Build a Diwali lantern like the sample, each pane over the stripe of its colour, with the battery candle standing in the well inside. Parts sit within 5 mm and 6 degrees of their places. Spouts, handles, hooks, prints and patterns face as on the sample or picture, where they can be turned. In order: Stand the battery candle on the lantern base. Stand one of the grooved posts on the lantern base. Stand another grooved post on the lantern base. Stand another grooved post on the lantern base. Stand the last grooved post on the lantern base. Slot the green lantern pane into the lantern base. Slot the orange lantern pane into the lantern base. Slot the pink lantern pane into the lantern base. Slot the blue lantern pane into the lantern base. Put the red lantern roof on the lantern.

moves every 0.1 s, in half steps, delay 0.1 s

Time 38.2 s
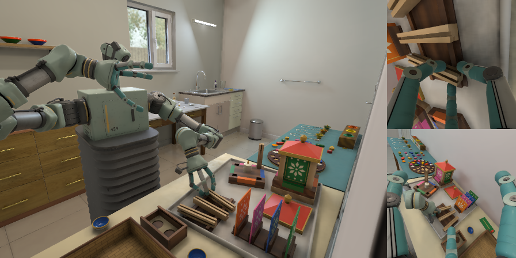C517 R465511414595528512506523403142t500418647i571541647m429541647e370531362 L517618426536582455417550524032t500519647i517491647m470483647e530590510

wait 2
Lt500496500i495502500m504502500
Lt500495500m505503500
Lt500495500i495503500
Lt500495500i495503500m505503500
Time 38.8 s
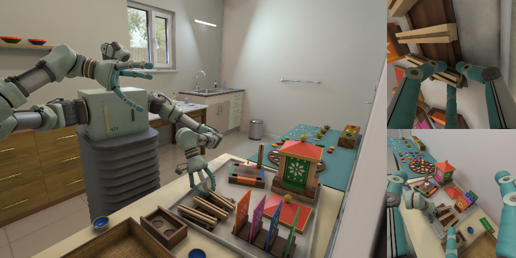C517 R465511414595528512506523403142t500418647i571541647m429541647e370531362 L517618426536582455417550524025t500515647i513492647m474485647e530590510

Lt500495500i495503500m505503500
Lt500499500i494503500m501500500
Lt500501500i494503499
Lt500498499i497501498m503502498
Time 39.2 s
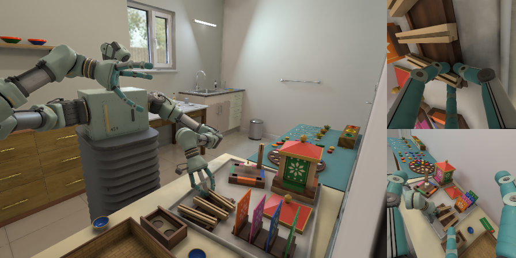C517 R465511414595528512506523403142t500418647i571541647m429541647e370531362 L517618426536582455417550524019t500512647i510495648m475485648e530590510

Lt500488494i485508490m517510493
Lt500478488i475513480m529517485
Lt500474483i468516472m537521476
Lt500476484i470514474
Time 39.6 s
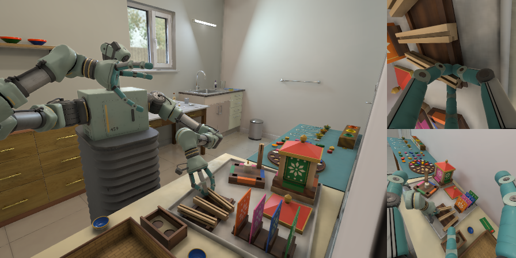C517 R465511414595528512506523403142t500418647i571541647m429541647e370531362 L517618426536582455417550524012t500508645i506499645m476486647e530590510

Li470515474m535521477
hold
L498484501
L498460501
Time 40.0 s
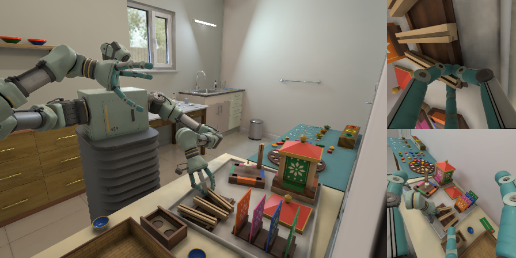C517 R465511414595528512506523403142t500418647i571541647m429541647e370531362 L517618426536582456417550524011t500507645i506499645m477486646e530590510

L506440504505506496500
L516434508513516490500
L528442514522526484500
L536456518526532480500
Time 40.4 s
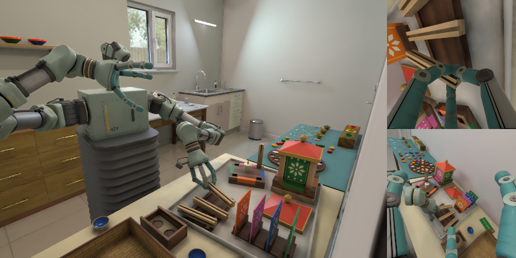C517 R465511414595528512506523403142t500418647i571541647m429541647e370531362 L519609427536583457420551532011t500507645i506499645m477486646e534583508

L540466518530536479500
L540474518532536478500
L542474517532536478500
L540474518531536476500
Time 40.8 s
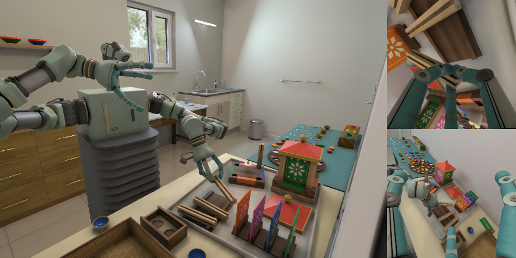C517 R465511414595528512506523403142t500418647i571541647m429541647e370531362 L526605429539585464435553555011t500507645i506499645m477486646e537575508

L540474518532538478500e507480501
L541474520531538476500e506484504
L541474520532538478500e506484504
L541474520529536477500e509476505
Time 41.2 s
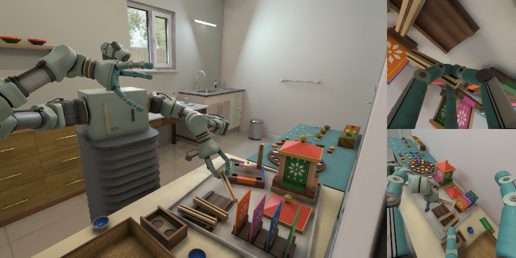C517 R465511414595528512506523403142t500418647i571541647m429541647e370531362 L533601432543586471455548575011t500507645i506499645m477485646e538572509

L540476518530536479500e506482504
L538476519529536477500
L540476518532536478500
L539476521531536476500
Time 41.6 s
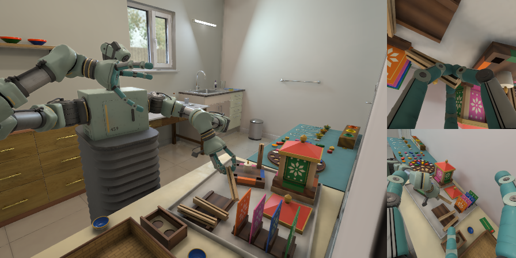C517 R465511414595528512506523403142t500418647i571541647m429541647e370531362 L540598435547585476477538589011t500507645i506499645m477485646e539568510

L541476520531536476500
L541474520531536476500
L540474518532536478500
L538474519532538478500
